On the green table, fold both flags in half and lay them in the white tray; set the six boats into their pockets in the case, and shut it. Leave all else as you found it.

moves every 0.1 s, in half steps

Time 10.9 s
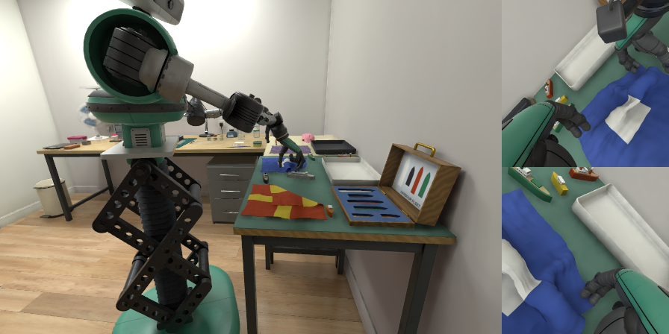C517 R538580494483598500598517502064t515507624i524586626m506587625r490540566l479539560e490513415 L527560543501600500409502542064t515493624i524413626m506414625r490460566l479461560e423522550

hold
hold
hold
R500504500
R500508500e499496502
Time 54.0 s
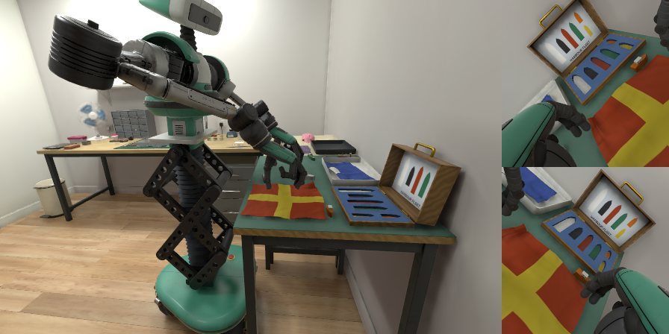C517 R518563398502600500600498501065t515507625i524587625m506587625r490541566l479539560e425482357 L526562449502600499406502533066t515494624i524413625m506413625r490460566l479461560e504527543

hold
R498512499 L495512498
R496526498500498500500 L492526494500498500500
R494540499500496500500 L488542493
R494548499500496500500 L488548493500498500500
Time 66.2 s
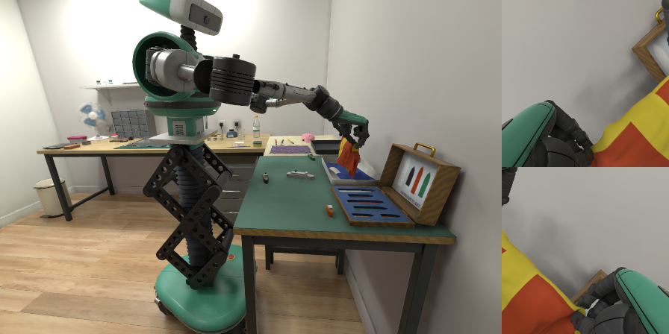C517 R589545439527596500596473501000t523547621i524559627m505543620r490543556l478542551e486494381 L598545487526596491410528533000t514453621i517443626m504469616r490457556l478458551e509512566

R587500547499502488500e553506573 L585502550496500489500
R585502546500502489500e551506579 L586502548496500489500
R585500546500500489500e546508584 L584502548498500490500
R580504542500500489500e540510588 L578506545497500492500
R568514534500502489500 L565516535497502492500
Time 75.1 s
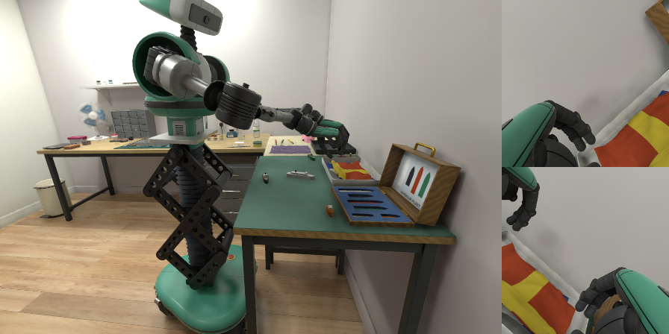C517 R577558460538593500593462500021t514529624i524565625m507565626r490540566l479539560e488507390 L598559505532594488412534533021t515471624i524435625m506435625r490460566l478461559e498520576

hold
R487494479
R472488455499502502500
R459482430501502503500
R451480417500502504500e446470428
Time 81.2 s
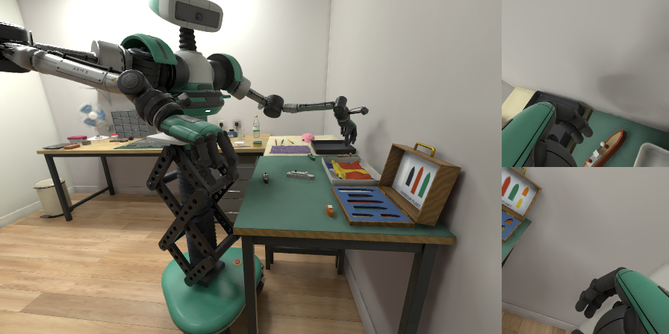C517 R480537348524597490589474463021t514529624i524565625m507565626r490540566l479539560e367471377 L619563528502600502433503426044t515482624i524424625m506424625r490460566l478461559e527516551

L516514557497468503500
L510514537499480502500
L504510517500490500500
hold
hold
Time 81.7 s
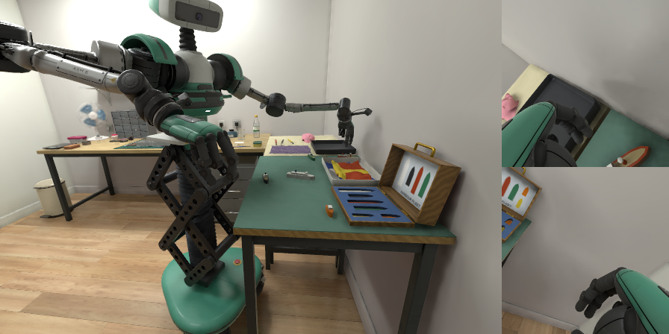C517 R480537348524597490589474462021t514529624i524565625m507565626r490540566l479539560e367471377 L622566537500600500447500415044t515482624i524424625m506424625r490460566l478461559e529515548

hold
L501510494
L500522489500498500500
L500534485
L500540485
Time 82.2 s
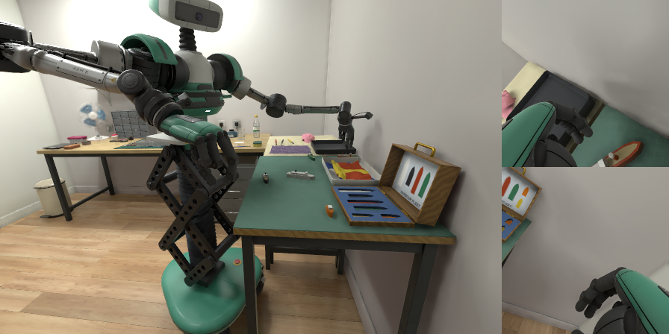C517 R480537348524597490589474462021t514529624i524565625m507565626r490540566l479539560e367471377 L622570535500600500447500415044t515482624i524424625m506424625r490460566l478461559e529515545

L500544491
L500542496500498500500
L500536500
L500530500
L500522500
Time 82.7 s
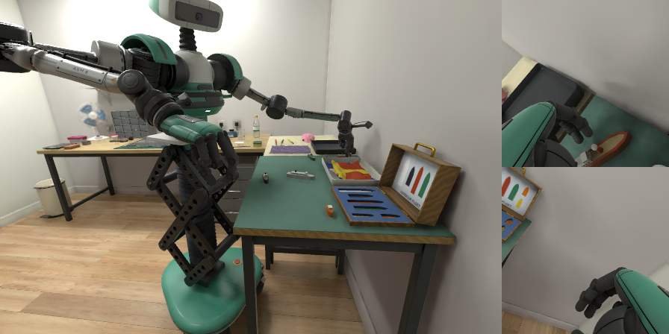C517 R480537348524597490589474462021t514529624i524565625m507565626r490540566l479539560e367471377 L622581534500600500448500414044t515482624i524424625m506424625r490460566l478461559e529517540

L498516499
hold
hold
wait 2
Lt500495500i500505500m500504500
hold
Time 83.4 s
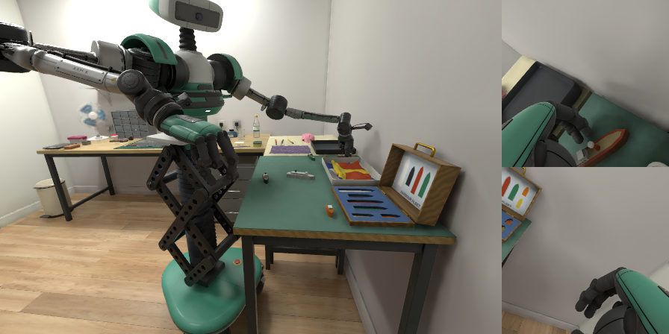C517 R480537348524597490589474462021t514529624i524565625m507565626r490540566l479539560e367471377 L622582534500600500448500415042t515482624i524425625m506424625r490460566l478461559e529517539

Lt500495500m500504500
Lt500496500i500505500m500504500
Lt500497500m500504500
Lt500497500i500504500m500504500
Lt500497500i500505500m500504500
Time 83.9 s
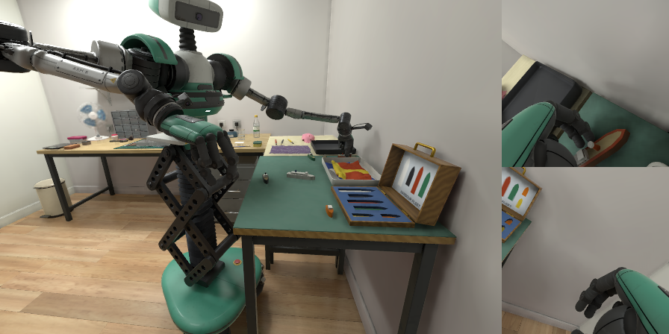C517 R480537348524597490589474462021t514529624i524565625m507565626r490540566l479539560e367471377 L622582534500600500448500415029t515475624i524432625m506431625r490460566l478461559e529517539

Lt500497500m500504500
Lt500497500i500505500m500504500
Lt500496500i500505500m500504500
Li500505500m500504500
Lt499496500i500505500m500504500
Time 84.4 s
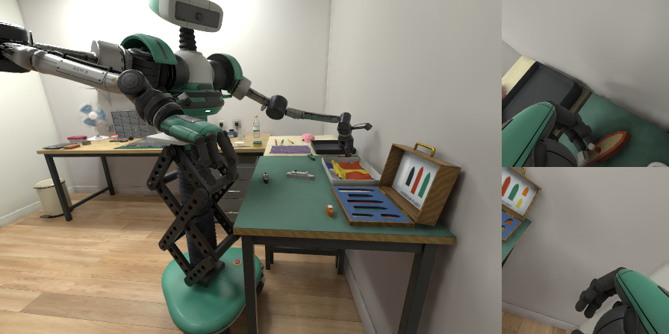C517 R480537348524597490589474462021t514529624i524565625m507565626r490540566l479539560e367471377 L622582534500600500448500415019t515471624i524438626m506437625r490460566l478461559e529517539

Lt500501500i499500500m500504500
Lt500499500i499502500m500499500
Lt501493498i499504499m500502499r500500499
Lt501486496i499507498m500504498r500500497l501500497
Lt502483495i499508497m500507497
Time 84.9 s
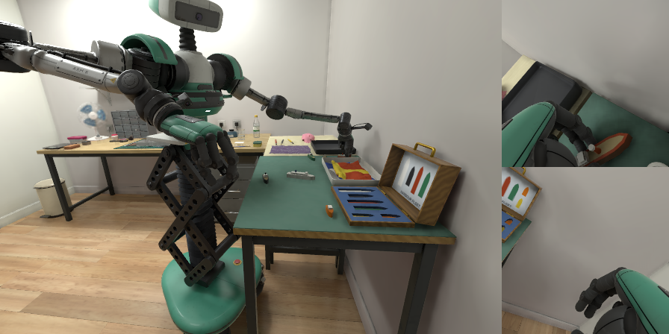C517 R480537348524597490589474462021t514529624i524565625m507565626r490540566l479539560e367471377 L622582534500600500448500415016t515471624i524440626m506438625r490460565l479461559e529517539

Li499508497r500500497
Li499509497r500500497l501500497
hold
Lr500500497
Lr500500497l500500498
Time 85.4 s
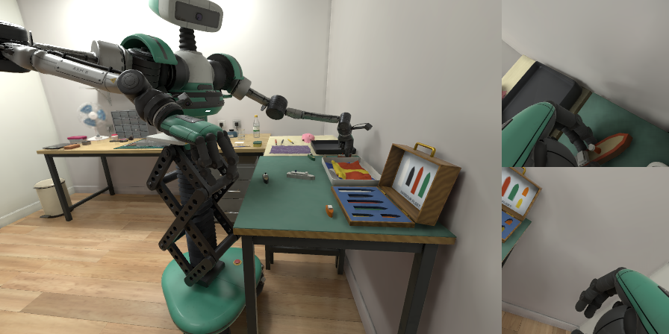C517 R480537348524597490589474462021t514529624i524565625m507565626r490540566l479539560e367471377 L622582534500600500448500415015t515470624i524440626m506439625r490460560l479461554e529517539

hold
hold
Lr500499498l500499498
hold
hold
Lr499499499l500499499
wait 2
L500490500r500498499l500499500
L500474500
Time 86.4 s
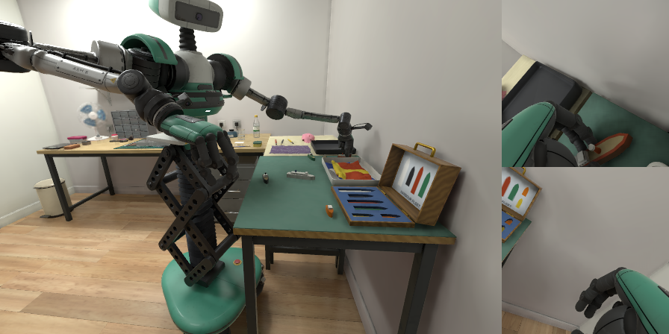C517 R480537348524597490589474462021t514529624i524565625m507565626r490540566l479539560e367471377 L622582534500600500448500415015t515470624i524440626m506439625r490458556l478459551e529517540

L500454500
L496442498
L484440493
L464448487
L442462477500502500500e477512553
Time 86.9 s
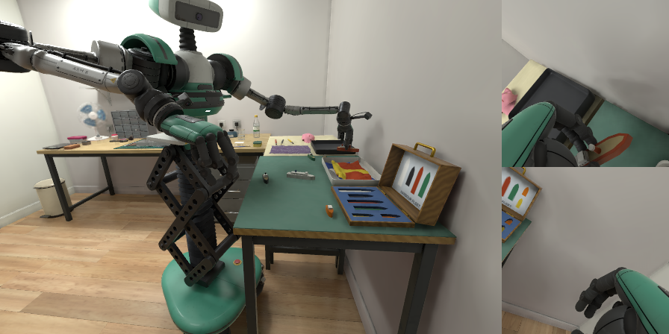C517 R480537348524597490589474462021t514529624i524565625m507565626r490540566l479539560e367471377 L618569532500600500448500415015t515470624i524440626m506439625r490457556l478458551e527517547

L420476469e469516556
L403488462t503484496i498509497e463520554
L394492458
L392496457
L392496457
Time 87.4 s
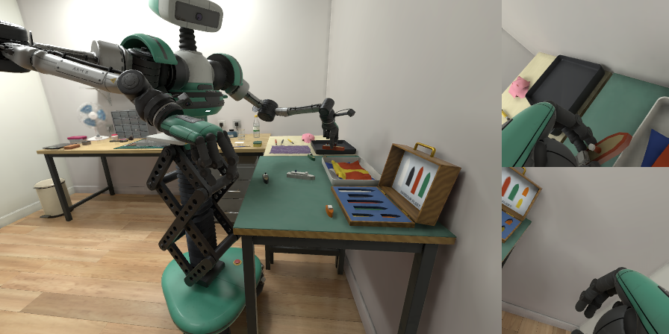C517 R480537348524597490589474462021t514529624i524565625m507565626r490540566l479539560e367471377 L594565523501600500447501415015t516470624i524440626m506439625r490457556l478458551e518522560

L394496458499502502500
L398496458e478508521
L403496457e509464530
L404500460e533430534
L413508470e537430525
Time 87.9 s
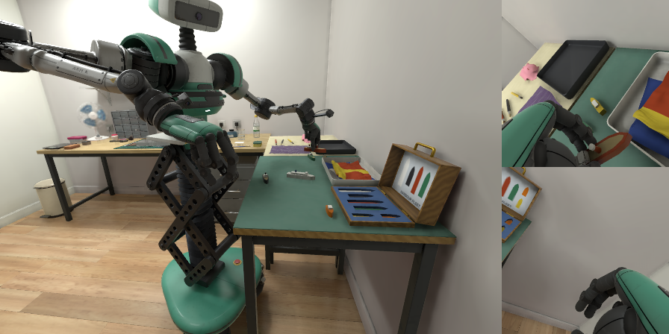C517 R480537348524597490589474462021t514529624i524565625m507565626r490540566l479539560e367471377 L568564512501600500446501416015t516470624i524440626m506439625r490457556l478458551e517518568

L431520478e520464509
L453530484e507490499
L474538489e502500495
L491540496e501504494
L500532500
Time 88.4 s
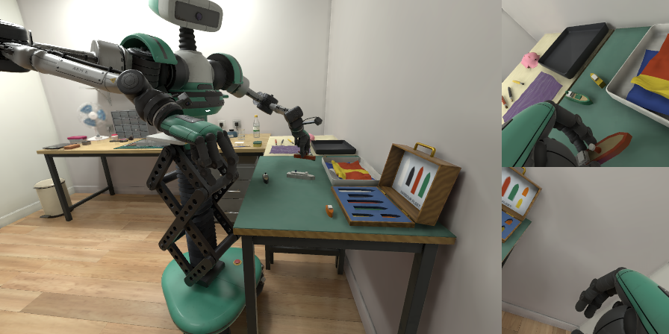C517 R480537348524597490589474462021t514529624i524565625m507565626r490540566l479539560e368471377 L557572509500600500446500416015t516470624i524440626m506439625r490457556l478458551e519514568

L500522500
L499510502
hold
hold
hold
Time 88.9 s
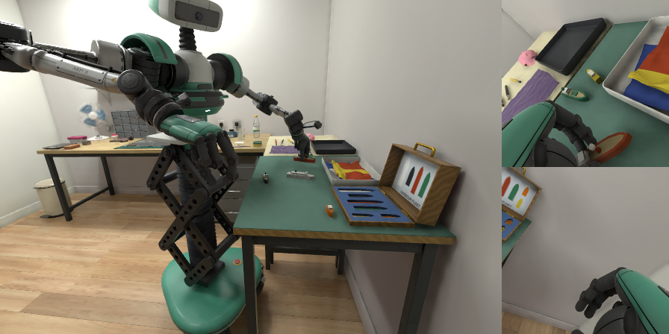C517 R480537348524597490589474462021t514529624i524565625m507565626r490540566l479539560e368471377 L557575509500600500446500416015t516470624i524440626m506439625r490457556l478458551e519515568

L502510501
L501522503
L499530502
L501528503
L499522502
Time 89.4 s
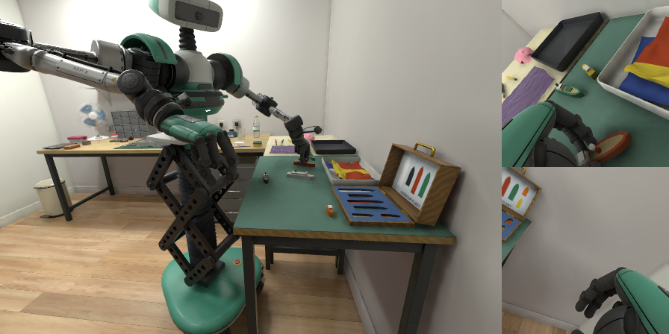C517 R480537348524597490589474462021t514529624i524565625m507565626r490540566l479539560e368471377 L558580509500600500446500416015t516470624i524440626m506439625r490457556l478458551e518516567

L499516502
L500508500
hold
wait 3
Lt501492498i499505498m500503499
Lt500501500i500501500m500501500
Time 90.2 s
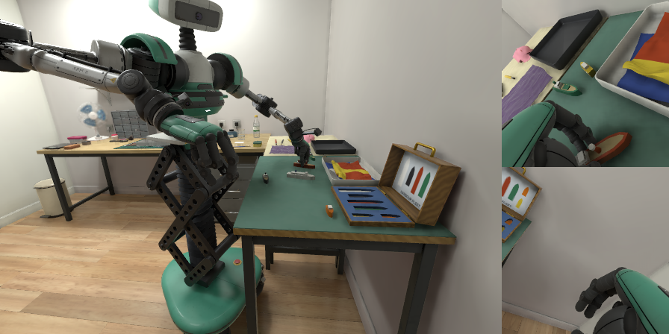C517 R480537348524597490589474462021t514529624i524565625m507565626r490540566l479539560e368471377 L558582509500600500446500416015t516470624i524440626m506439625r490457556l478458551e518517567

Li500499500m500499500
Lt500501500i500498500m500498500
L500500500t500501500i500497500m500497500
Lt500502500i500497500m500497500
Lt500506500i500491500m500493500r500501504l501502502
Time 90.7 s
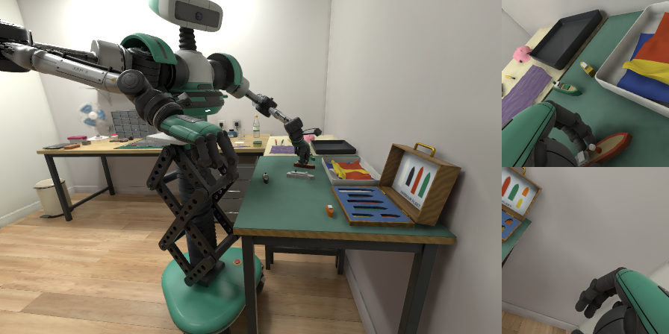C517 R480537348524597490589474462021t514529624i524565625m507565626r490540566l479539560e368471377 L558582509500600500446500416021t516472625i524437626m507436625r490457556l478458551e518517567

Lt500505500i500493500l501502503
Lt500503500r500502507l501502505
Ll500501503
Lr500500503
Lr500500502l500500502
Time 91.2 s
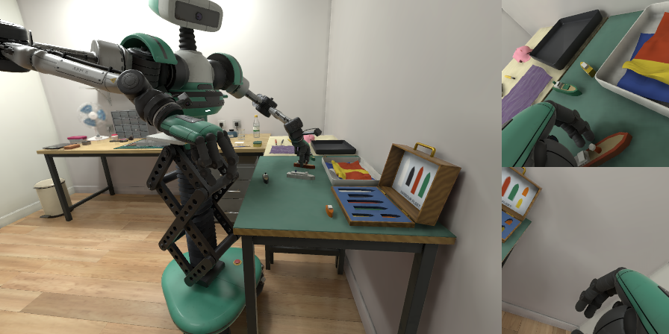C517 R480537348524597490589474462021t514529624i524565625m507565626r490540566l479539560e368471377 L558582509500600500446500416032t515477625i524430626m507430625r490459564l478461557e518517567

Lr500500502
hold
L500496500r500500502l500500502
L500488500r500501501
L500476500
L500464500l501500501
L500456500
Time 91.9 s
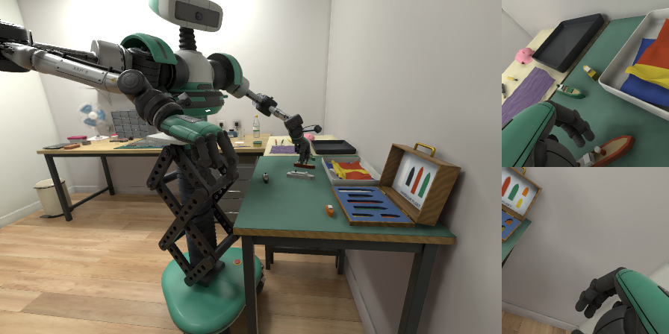C517 R480537348524597490589474462021t514529624i524565625m507565626r490540566l479539560e368471377 L558578509500600500446500416032t515477625i524430626m507430625r490460566l478461559e518516568

L500450500
L500450500
L500456500500500500500
L500470500
L500486500
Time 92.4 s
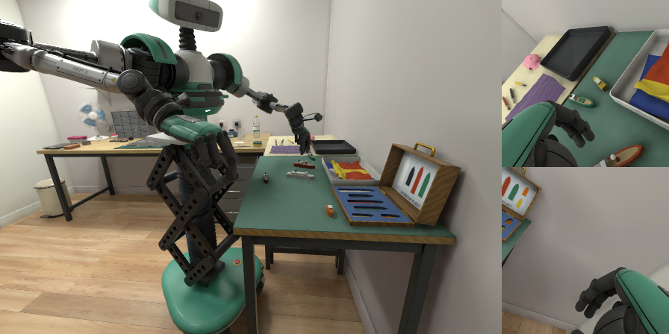C517 R480537348524597490589474462021t514529624i524565625m507565626r490540566l479539560e368471377 L558567509500600500446500416032t515477625i524430626m507430625r490460566l479461559e519513569

hold
hold
hold
B500499496
B501497484
B503494466
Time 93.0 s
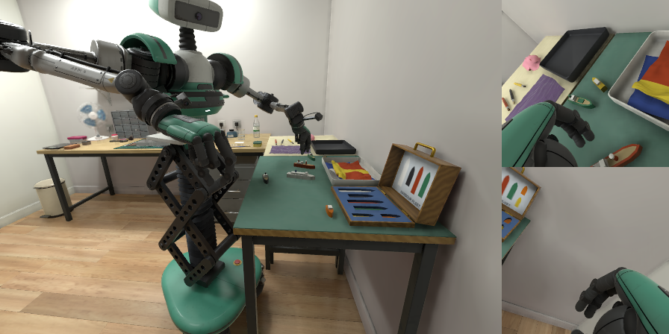C517 R478537347524597489588474461021t514529624i524565625m507565626r490540566l479539560e366471378 L558566507500600500445500417032t515477625i524430626m507430625r490460566l479461559e520513567

B504491449
B505488437
B505487431
B505487431
B504489436
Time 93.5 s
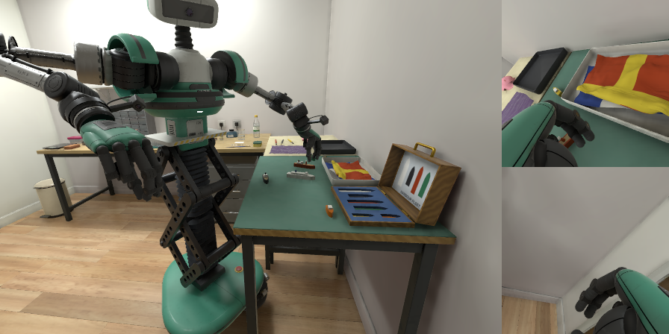C517 R446537334521597484578474443021t514529624i524565625m507565626r490540566l479539560e343471389 L559566473500600500428500430032t515477625i524430626m507430625r490460566l479461559e535513541

B504490446
B503493460
B502496478
hold
hold
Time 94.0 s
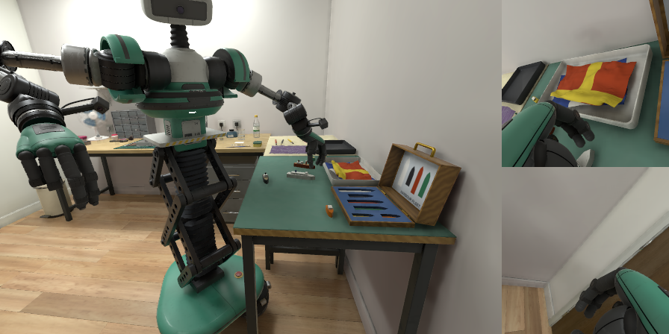C517 R427537331519597482570474434021t514529624i524565625m507565626r490540566l479539560e332471398 L556566455500600500420500440032t515477625i524430626m507430625r490460566l479461559e541513524

hold
hold
hold
L501498503500502500500
L511498525500508500500t500503500i500496500m500496501
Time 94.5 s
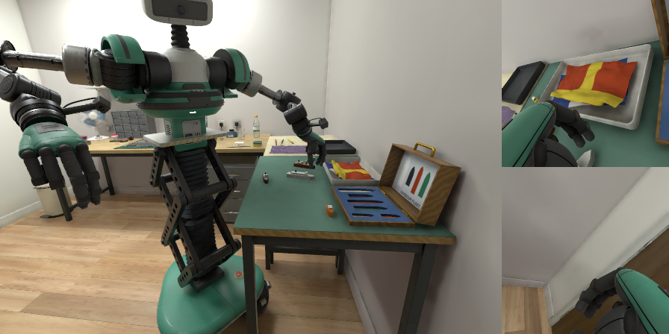C517 R427537331519597482570474434021t514529624i524565625m507565626r490540566l479539560e332471398 L556566455500600500420500440032t515477625i524430626m507430625r490460566l479461559e541512525

L522498549500518500500
L532496575500528500500m500497500
L540496592500534500500
L545494601500536500500
L545494603500538500500
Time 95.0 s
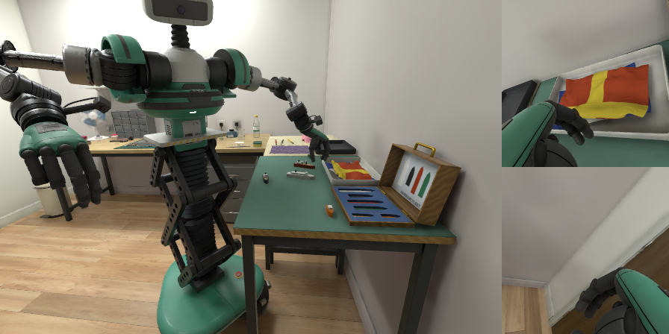C517 R427537331519597482570474434021t514529624i524565625m507565626r490540566l479539560e332471398 L565566474500600500408500461039t515480625i524426626m507426625r490460566l479461559e539492546

L545494603500538500500
L546494603500538500500
L548492604500538500500e450376530
L548492604500540500500e447396521
L548492604498540499500
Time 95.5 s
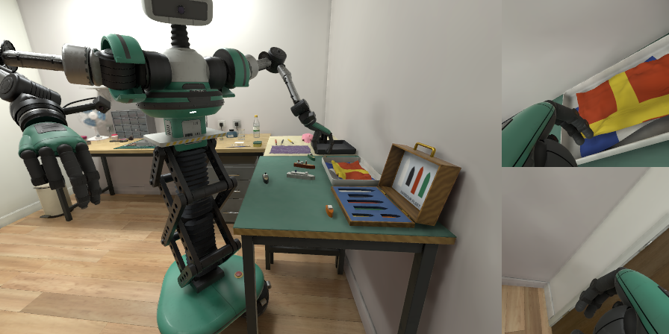C517 R427537331519597482570474434021t514529624i524565625m507565626r490540566l479539560e332471398 L577565501501600501400501495039t515480625i524426626m507426625r490460566l479461559e528458557

L544494604497540501500
L544492604499538502500
L545494603500538500500
L540500592500536500500
L535506581500530500500
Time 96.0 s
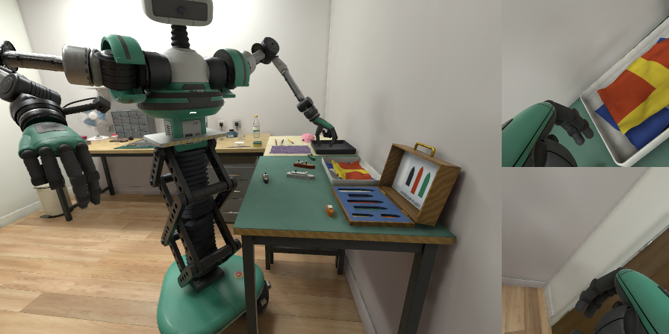C517 R427537331519597482570474434021t514529624i524565625m507565626r490540566l479539560e332471398 L588564527500600500404500529039t515480625i524426626m507426625r490460566l479461559e519450560

L524510559500522500500
L514512537500514500500
L506508516500508500500
hold
hold
